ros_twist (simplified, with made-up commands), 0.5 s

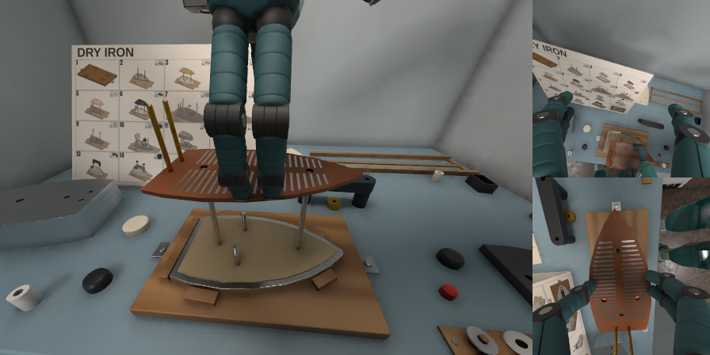R 345 -29 155, -2 -1 -100, -98 22 2, 68, tips 0 -44 145, 12 40 147, -12 43 147. L 536 63 402, 48 -16 -86, -4 -99 16, 126, tips 0 75 145, 12 -74 147, -12 -74 147. Base. Head -8 32. Camera 197 -12 225, 84 -12 -53, -14 -99 0

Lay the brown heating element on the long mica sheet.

right_twist: {linear: {x: -0.001, y: 0.000, z: -0.019}, angular: {x: 0.00, y: -0.02, z: 0.00}}
right_gripper: {position: 0.053}
right_thumb: {thumb_x: 0.000, thumb_y: 0.000, thumb_z: 0.000}
right_index: {index_x: 0.000, index_y: 0.000, index_z: 0.000}
right_middle: {middle_x: 0.000, middle_y: 0.000, middle_z: 0.000}
left_twist: {linear: {x: 0.000, y: 0.000, z: 0.000}, angular: {x: 0.00, y: 0.00, z: 0.00}}
left_gripper: {position: 0.126}
left_thumb: {thumb_x: 0.000, thumb_y: 0.000, thumb_z: 0.000}
left_index: {index_x: 0.000, index_y: 0.000, index_z: 0.000}
left_middle: {middle_x: 0.000, middle_y: 0.000, middle_z: 0.000}
cmd_vel: {linear: {x: 0.000, y: 0.000}, angular: {z: 0.000}}
head: {pan: 0.00, tilt: 0.00}
